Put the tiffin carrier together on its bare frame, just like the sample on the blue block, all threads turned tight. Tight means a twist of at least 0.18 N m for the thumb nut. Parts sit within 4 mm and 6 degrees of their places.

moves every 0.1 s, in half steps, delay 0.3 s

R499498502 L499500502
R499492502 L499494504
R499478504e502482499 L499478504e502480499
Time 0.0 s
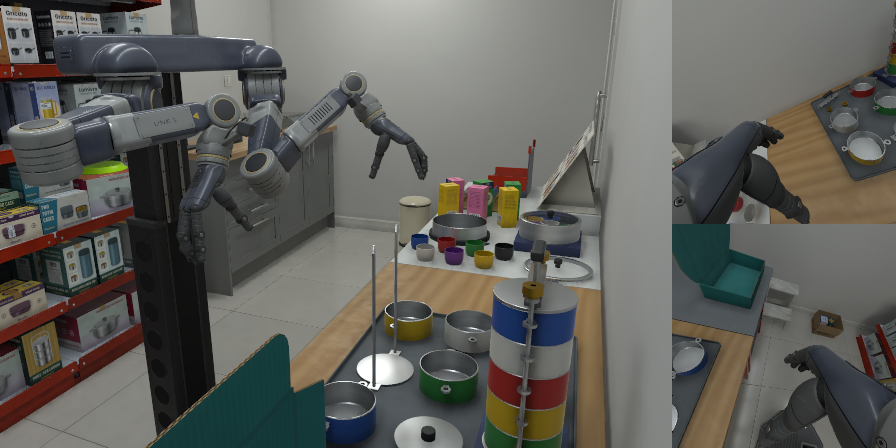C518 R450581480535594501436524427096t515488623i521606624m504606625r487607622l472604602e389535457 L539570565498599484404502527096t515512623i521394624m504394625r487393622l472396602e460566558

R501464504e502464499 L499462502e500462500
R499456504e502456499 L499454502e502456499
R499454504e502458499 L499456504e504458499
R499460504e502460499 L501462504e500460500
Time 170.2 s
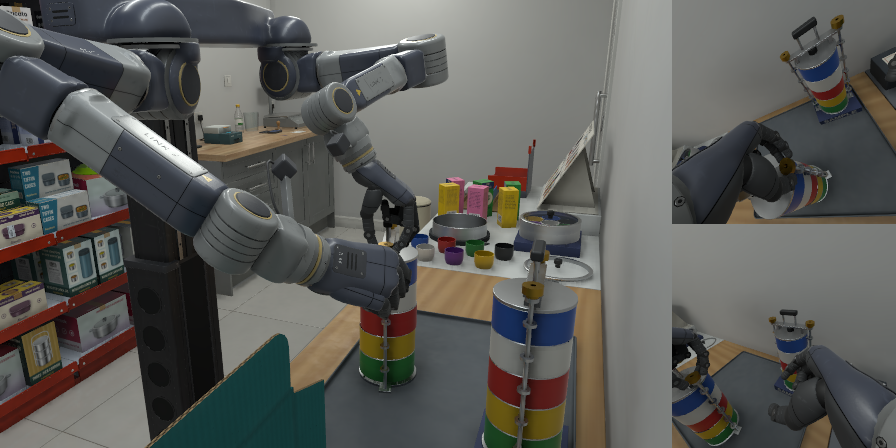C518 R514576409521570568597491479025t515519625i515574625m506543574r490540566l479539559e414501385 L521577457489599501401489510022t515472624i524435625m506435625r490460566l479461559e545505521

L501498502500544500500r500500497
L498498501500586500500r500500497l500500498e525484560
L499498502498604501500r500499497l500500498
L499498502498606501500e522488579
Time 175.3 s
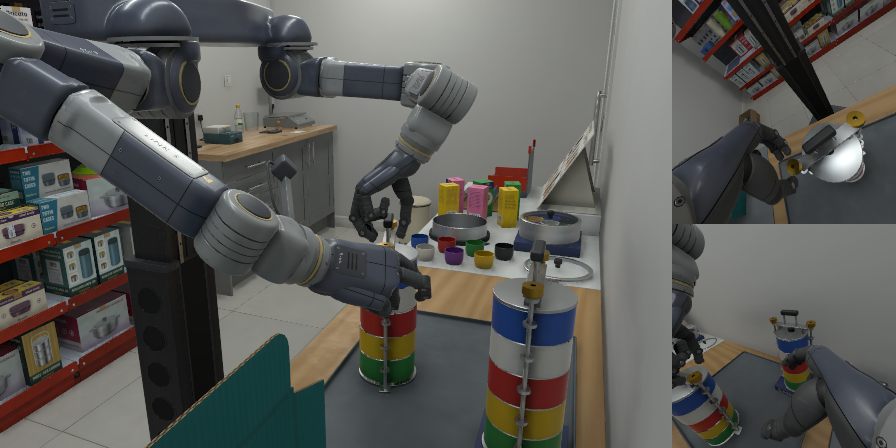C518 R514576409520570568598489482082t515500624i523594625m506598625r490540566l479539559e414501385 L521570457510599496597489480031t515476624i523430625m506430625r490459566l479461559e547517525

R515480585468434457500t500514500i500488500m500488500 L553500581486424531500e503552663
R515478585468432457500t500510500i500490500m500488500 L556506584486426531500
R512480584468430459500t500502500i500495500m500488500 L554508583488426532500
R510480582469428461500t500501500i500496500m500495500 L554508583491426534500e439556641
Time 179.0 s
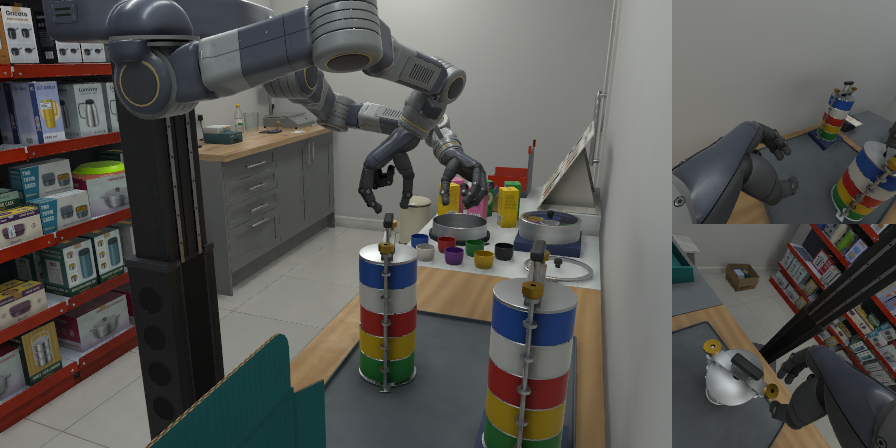C518 R527568489513599498401513509033t515523624i524571625m506571625r490540566l479539559e504494432 L566576524463570439419509558032t515477624i523430625m506430625r490459566l479461559e502537618

R496522499
R498520499
R498520499t500501500i500499500m500499500
R496514499t500505500i500495500m500495500
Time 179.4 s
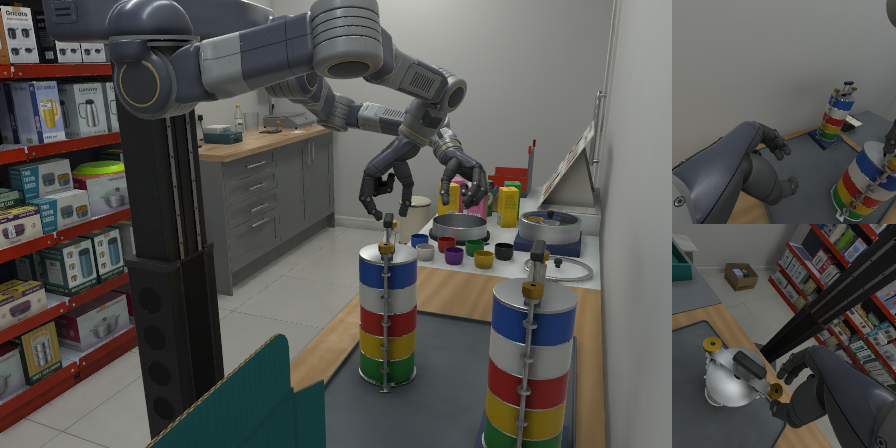C518 R527572488512599498401512510030t515525624i524569625m506569625r490540566l479539559e505496432 L566576524464570439419509558032t515477624i523430625m506430625r490459566l479461559e502537618

hold
Rt500505500i500495500m500495500
Rt500504499i500498499m500498499
Rt501511497i499496499m500496498r500500498l500500498
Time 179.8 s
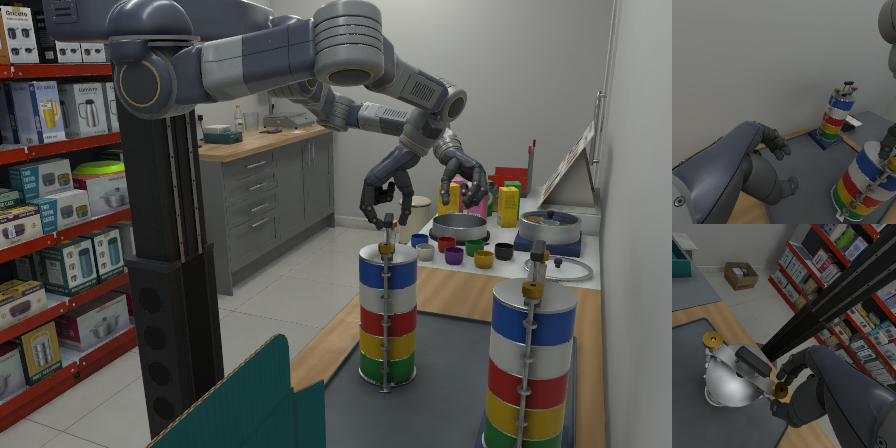C518 R527576488512599498401512510025t515527624i524567625m506567625r490540566l479539559e505499432 L566576524464570439419509558032t515477624i523430625m506430625r490459566l479461559e502537618

Rt502517495i499493498m500493497r500500497
Rt501517495i499492498m500492497l501500497
Rm500492497r500500497
Rr500500497l501501497e501514498
Rt501514496m500493498e501544487
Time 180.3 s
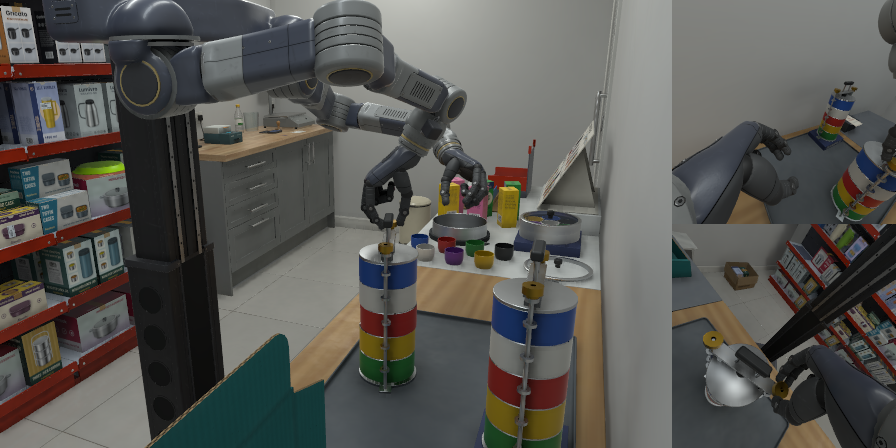C518 R527576488512599498401512510019t515531624i523564625m506564625r490540564l479539558e505499432 L566576524464570439419509558032t515477624i523430625m506430625r490459566l479461559e502537618

Rt501513496i499494498m500494498r500500497l500500498e500562485
Rt501512496l500500498e499564488 Le504500499
Rt501511497i499495499m500495498r500501497l500500498e496566493
Ri499496499l500501498e496566499
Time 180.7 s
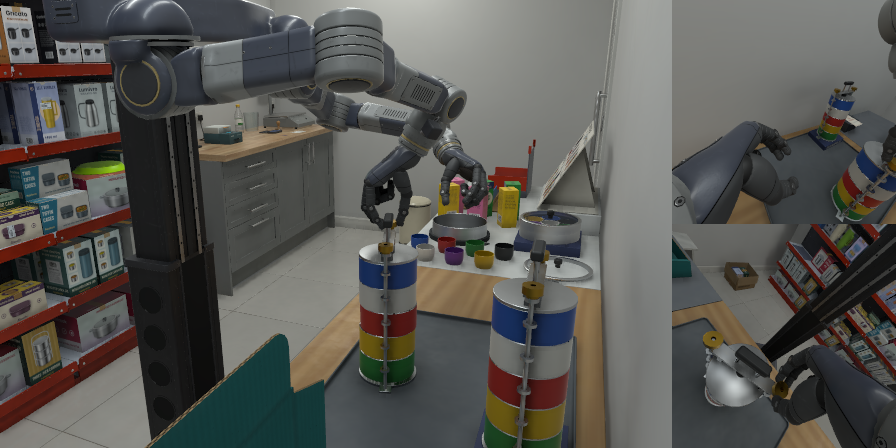C518 R527576488512599498401512510018t515531624i524563625m506564625r490540561l479540555e505503431 L566576524464570439419509558032t515477624i523430625m506430625r490459566l479461559e502537618

Re495564505
Rt500510497r499501498l500501499e492566508
R498498499499524498500l500501499
R498498499499568498500
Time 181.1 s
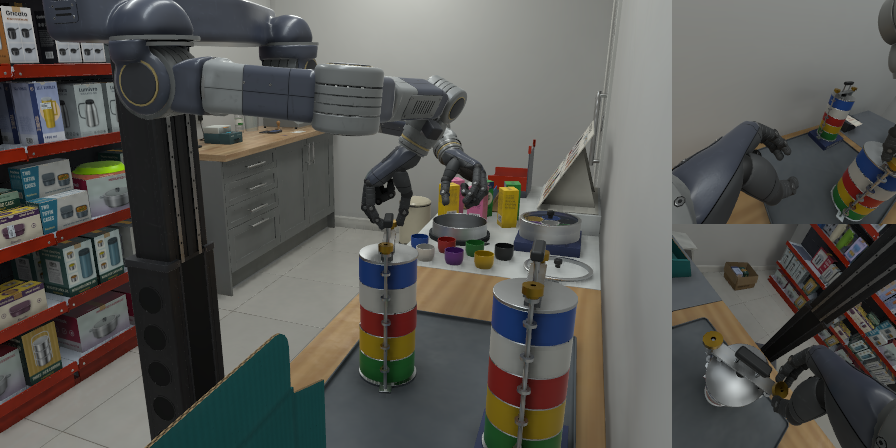C518 R527576488512599499401512510018t515530624i524563625m506564625r490541558l479540553e505518429 L566576524464570439419509558032t515477624i523430625m506430625r490459566l479461559e502537618

R498500501502596499500r500502499l500501499
R498500501502604499500
R498498499500606500500
R498498499500606500500t502510497e450528445 L498500501
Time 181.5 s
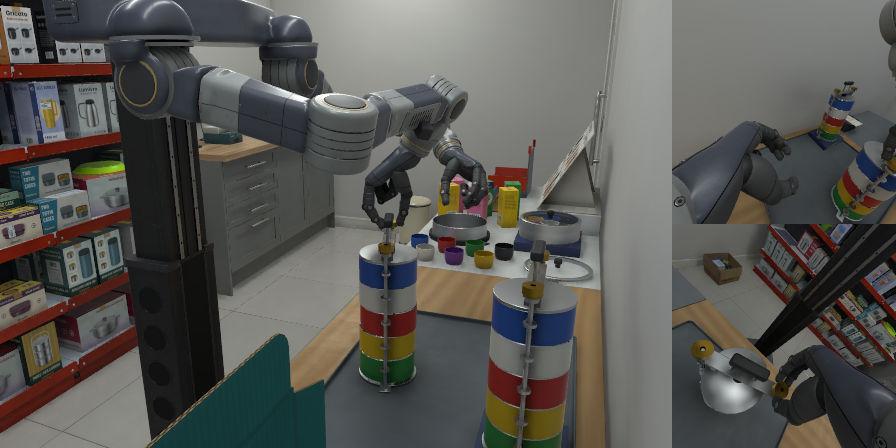C518 R527576488512599495407512533018t514531624i523563625m506564625r490542556l478541551e501528426 L566576524464570439419509558032t515477624i523430625m506430625r490459566l479461559e502537618

R498500501500606500500
R498500501500608500500
R498498499500590500500
R498498499502556499500t503511497i499495498
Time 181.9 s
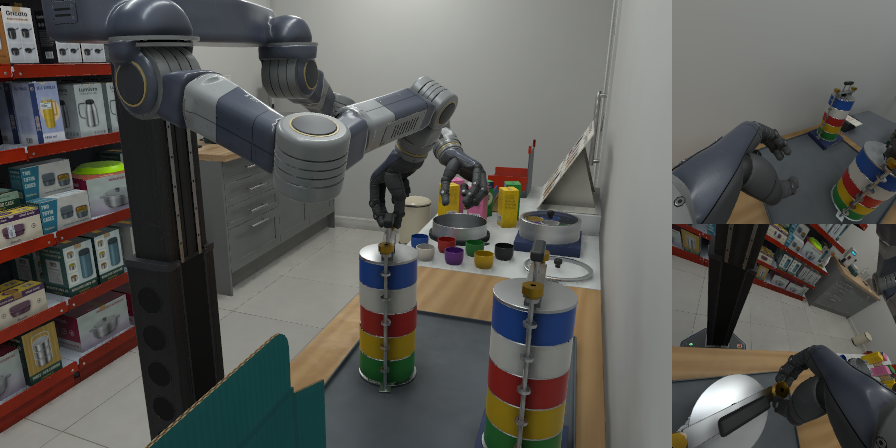C518 R527576488505599489460512591018t514531624i523563625m506564625r490543556l478542551e491534412 L566576524464570439419509558032t515477624i523430625m506430625r490459566l479461559e502537618

R498498499500534500500e488508493
R498498499500528500500m500494498
R496498499500528500500t502512497i499494499e491512498
R496498501500526500500t502513497m500493498e492540515
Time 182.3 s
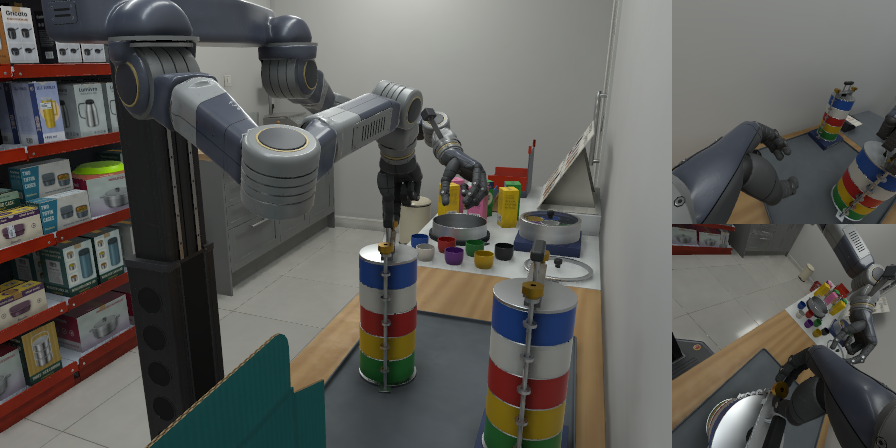C518 R527576488497599489522511597018t514531624i523563625m506564625r490543556l478542551e483535405 L566576524464570439419509558032t515477624i523430625m506430625r490459566l479461559e502537618

R497496503499526498500e483590544
R499496502499528498500t502512497m500494498e472636586
R498496501500532500500t502511497i499496499m500495498e463644622
R496498499500538500500t501508498i500496499m500496499e461618637
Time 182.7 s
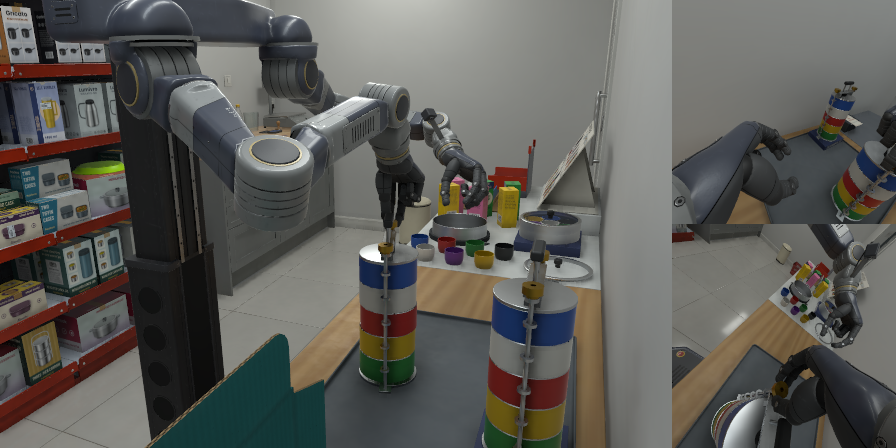C518 R527576488495599490543512590018t515531624i524563625m506564625r490543556l478542551e481540405 L566576524463570439419509558032t515477624i523430625m506430625r490459566l479461559e502537618

R496498499498542501500t501506498i500497499m500497499e465586636
R496498499498542501500t501505499i500498499r500500501l500500501e469560631 L496498499
R495500497498542501500t502504499m500498499r500499502l501499502e469540620
R495502495498532501500m500497498e475522590
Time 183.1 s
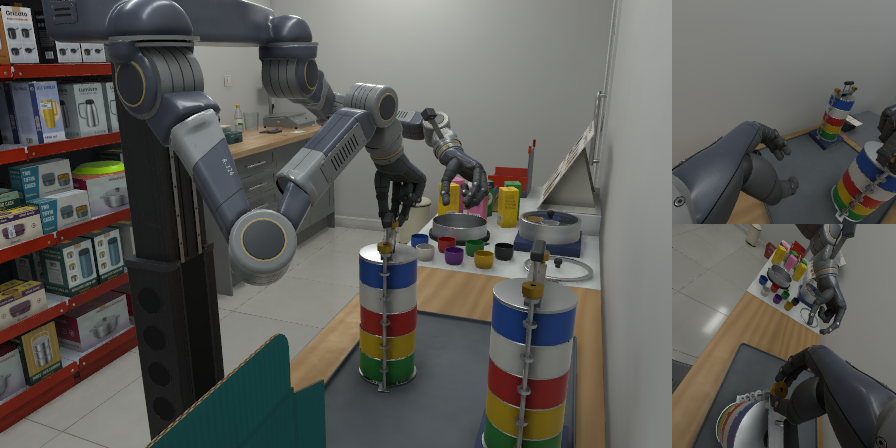C518 R527576489493599492564510576018t515531624i524563625m506564625r490543556l478542551e473569429 L566576524464570439419509558032t515477624i523430625m506430625r490459566l479461559e502537618

R495500495498514501500r500499502l501499502
Rt501506498i499497499m499495498
Rt501508498i499496499r500500499l500500499
R495500497500500500500t501509498i499495499m500494498r500501498
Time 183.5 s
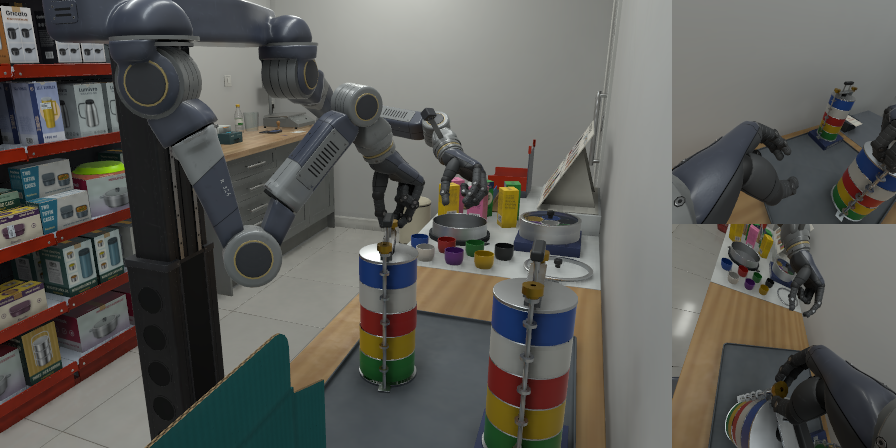C518 R527576488490599495584511554019t515530624i524564625m506565626r490542557l478541552e465579454 L566576524464570439419509558032t515477624i523430625m506430625r490459566l479461559e502537618

R496500499t501510497i499494498m500494498l500501498
hold
Rt501506498i499496499m500496499
Rt500501500i500499500m500499500l500499501
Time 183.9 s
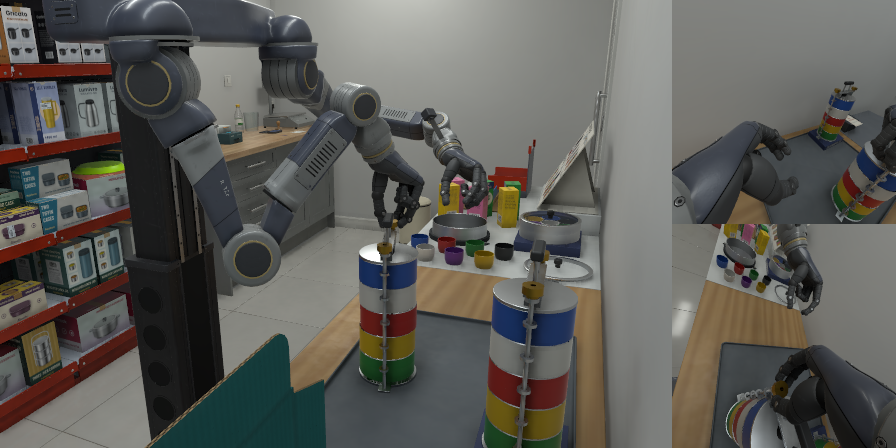C518 R527576488490599494584512552018t516531624i524564625m506564625r490542557l478541552e465579454 L566576524463570439419509558032t515477624i523430625m506430625r490459566l479461559e502537618

Rt500499500i500501500m500501500
Rt500497500i500503500m500503500
Rt500497500
hold
R498494499i500501500m500501500
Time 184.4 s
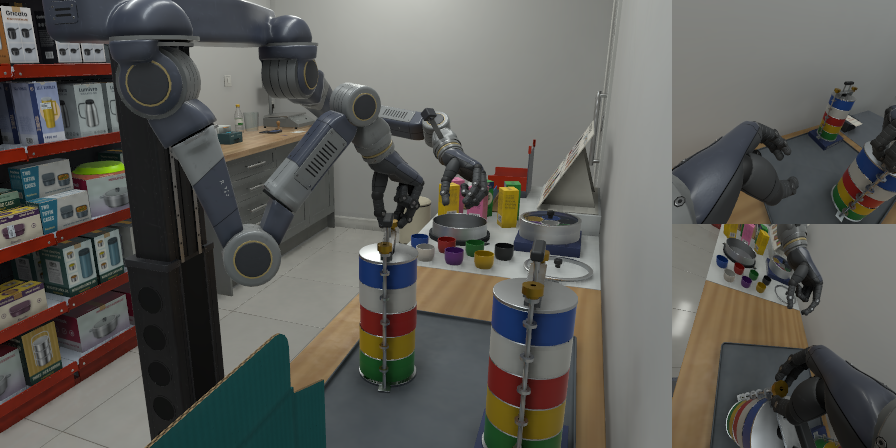C518 R527576488490599494584512552020t516530624i525565625m506565625r490543557l478541552e465579454 L566576524464570439419509558032t515477624i523430625m506430625r490459566l479461559e502537618

R498480499e515494510
R498464499501498498500e525490514
R496454499504490491500i499500500m500499500
R493452498506484484500t500499500i499499500r500499502l501500502
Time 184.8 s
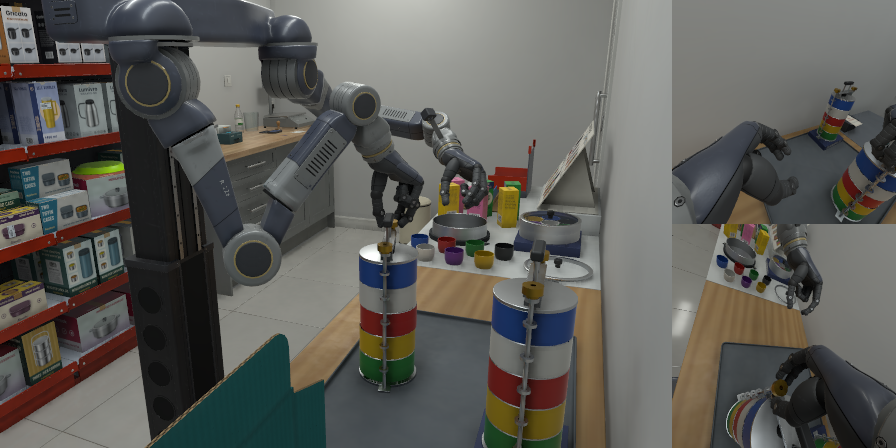C518 R527575488490599494584512552025t516528624i525568625m506568625r490543557l478541552e465579454 L566576524464570439419509558032t515477624i523430625m506430625r490459566l479461559e502537618

R493454496513480480500m501500500r500497504l500500503
R493458496523476477500t500498500m500501500r500498506l500499503
R492462494531472471500m500501500r500499504l501498503
R492464492541468466500l501498503
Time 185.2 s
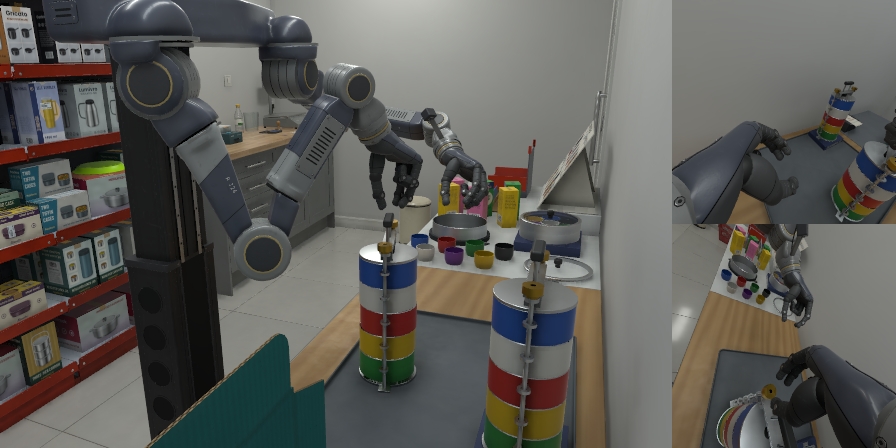C518 R527565488499600498580502560025t515527624i524568625m506567625r490542558l478540553e470577456 L566576524464570439419509558032t515477624i523430625m506430625r490459566l479461559e502537618

R492466492544464465500r500500502l501499503
R492468492541466466500r500500502
R494474493532474473500r500500502
R497482497522484482500r500500502l500500501
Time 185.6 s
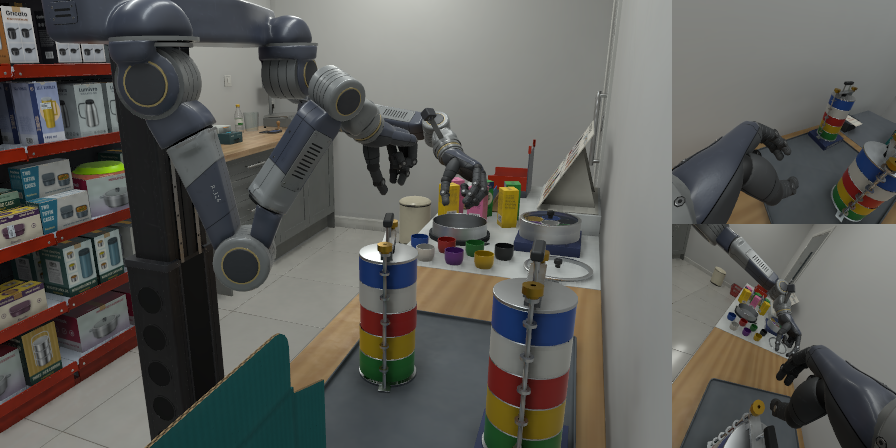C518 R526557488519595526561468572027t515526624i524567625m506568625r490540562l479538557e463580454 L566576524464570439419509558032t515477624i523430625m506430625r490459566l479461559e502537618

R498492499511492493500
R496498499504498499500l500501501
hold
R496500499500500500500
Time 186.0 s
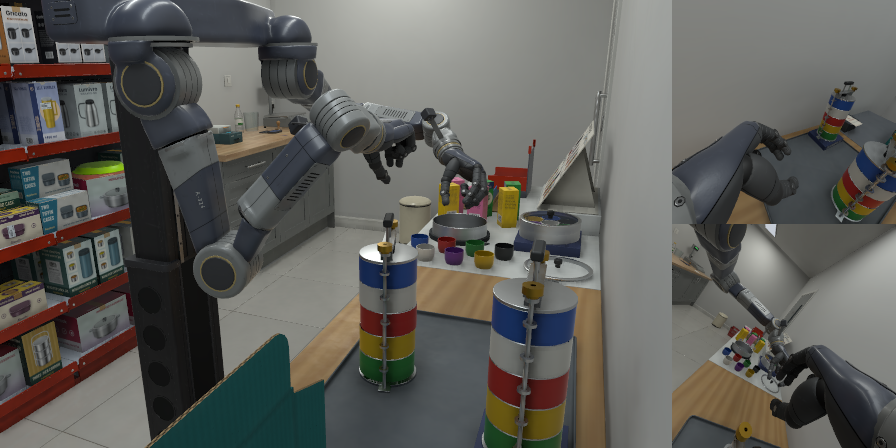C518 R526551488528582549541443572027t515526624i524567625m506568625r490540565l479538559e456582453 L566576524464570439419509558032t515477624i523430625m506430625r490459566l479461559e502537618

hold
Re498498484
R498498499e494498469
Re492498463
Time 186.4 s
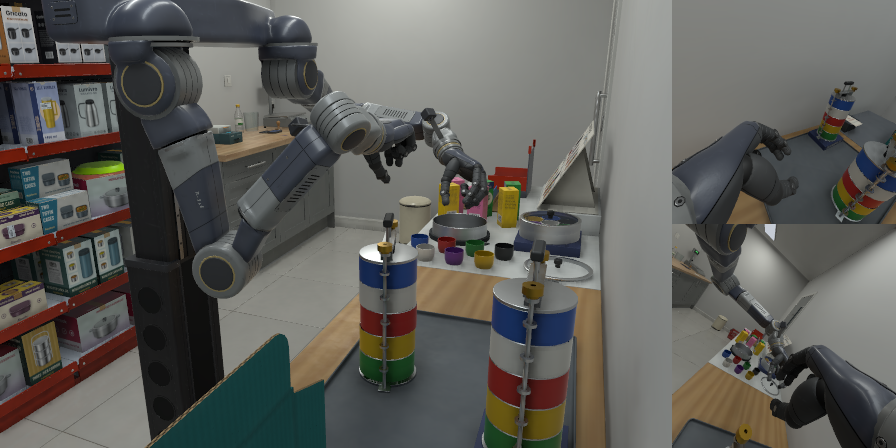C518 R526551488528582550540443571027t515526624i524567625m506568625r490540566l479539559e456582453 L566576524464570439419509558032t515477624i523430625m506430625r490459566l479461559e502537618

Re492498463
Re491496461
Re491494461
Re491494459
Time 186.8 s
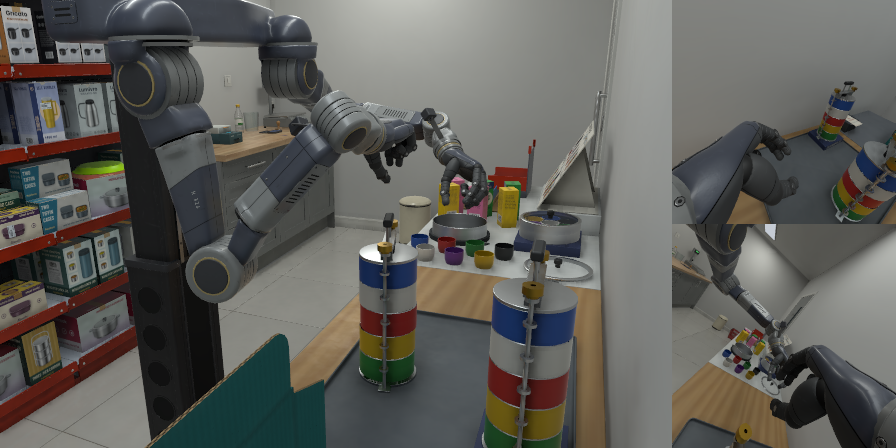C518 R526551488528582550541443571027t515526624i524567625m506568625r490540566l479539559e455582448 L566576524464570439419509558032t515477624i523430625m506430625r490459566l479461559e502537618

Re492492456
Re491488453
Re491484451
Re492482446
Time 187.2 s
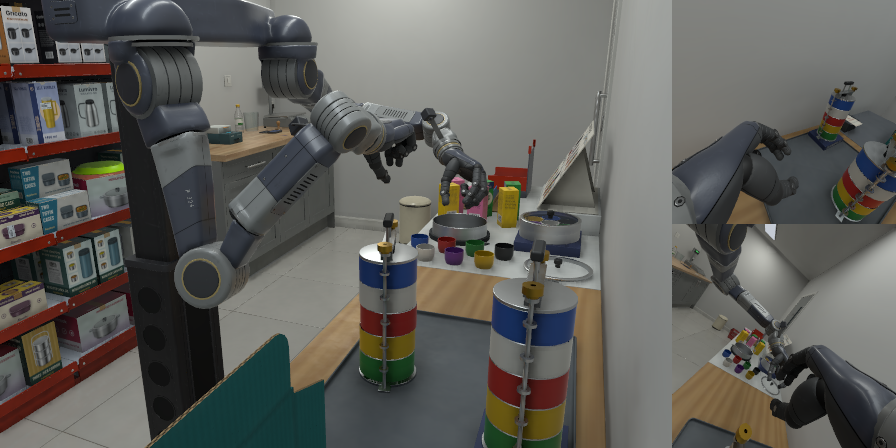C518 R526551488528582550540443571027t515526624i524567625m506568625r490540566l479539559e453581439 L566576524464570439419509558032t515477624i523430625m506430625r490459566l479461559e502537618

Re491478442
Re491470438
Re490464434
Re492458434
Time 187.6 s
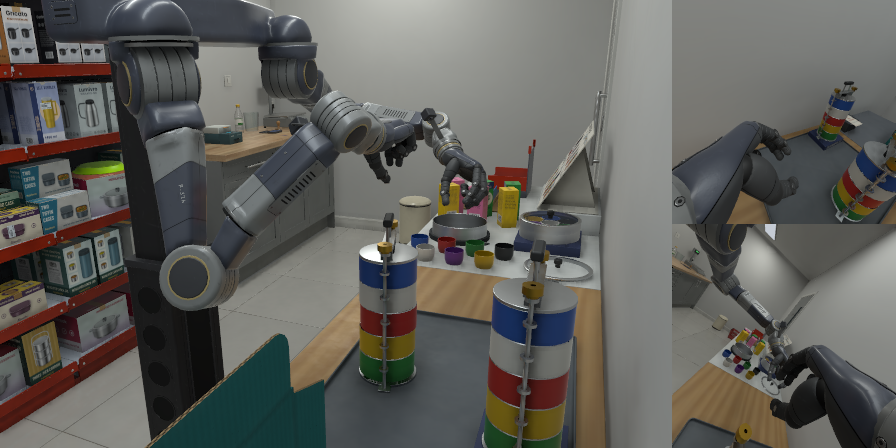C518 R526551488528582550541443571027t515526624i524567625m506568625r490540566l479539559e451578428 L566576524464570439419509558032t515477624i523430625m506430625r490459566l479461559e502537618

Re494452433
Re496444433
Re497436435
Re500430438
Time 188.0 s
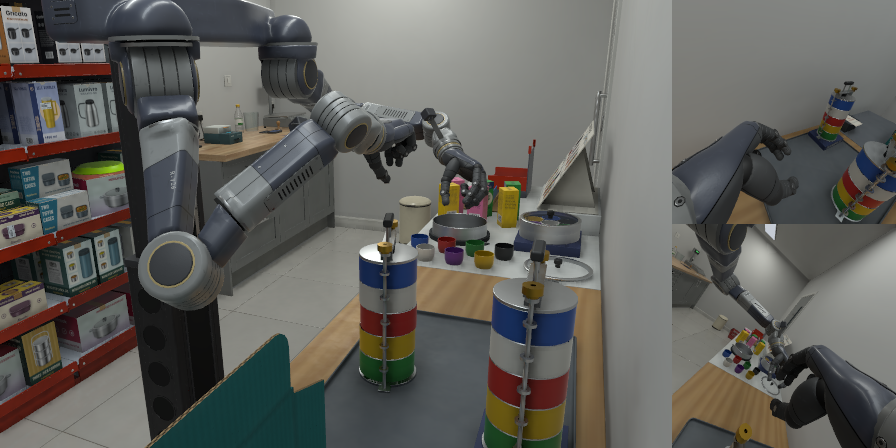C518 R526551488528582550541443572027t515526624i524567625m506568625r490540566l479539559e449570413 L566576524464570439419509558032t515477624i523430625m506430625r490459566l479461559e502537618

Re501426444
Re505422449
Re507420457
Re509422464
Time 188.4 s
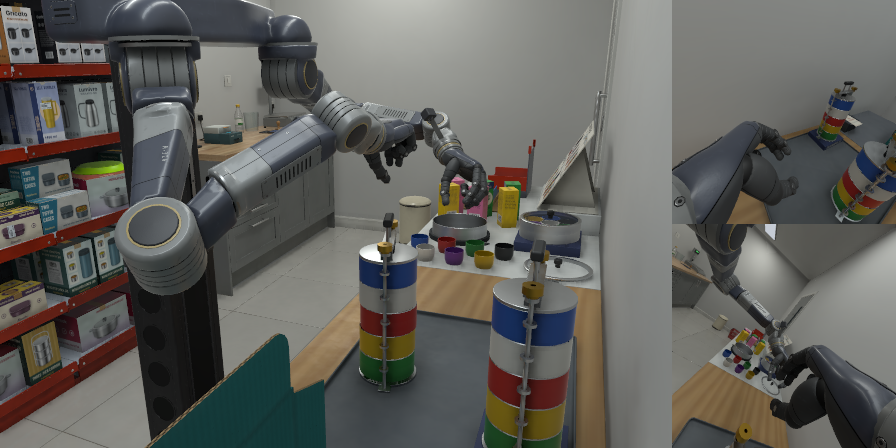C518 R526551488528582550541443572027t515526624i524567625m506568625r490540566l479539559e449556398 L566576524464570439419509558032t515477624i523430625m506430625r490459566l479461559e502537618

Re509424471
Re511428478
Re509448487
hold
